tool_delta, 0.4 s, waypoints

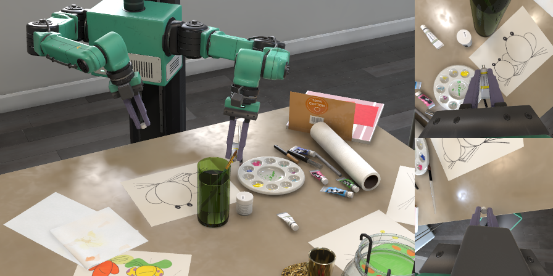R -165 883 1613, 31 95 3, -95 32 -5, 14. L 75 881 1448, -14 96 -26, -98 -9 20, 17. Camera 1736, 1 50 87, 100 -1 0

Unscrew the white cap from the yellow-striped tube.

R488482530467499485494 L531403510526507452483
